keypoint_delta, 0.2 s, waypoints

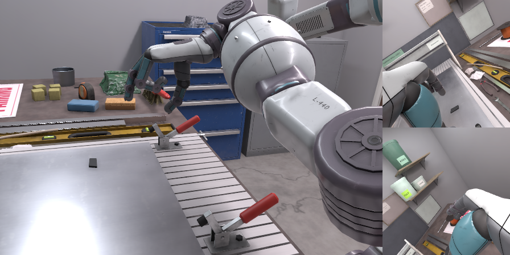R 49 -218 944, -70 39 -59, -65 -1 76, 119, tips 21 -14 152, 30 130 154, 6 130 155. L -79 218 697, -34 94 -7, 91 35 24, 47, tips 22 -14 151, 22 -107 155, 8 -54 93. Camera 354, 2 37 93, 100 -5 0

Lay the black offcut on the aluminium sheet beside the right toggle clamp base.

R500500500 L445512470518497506540520508t502490484i501510488m500500500
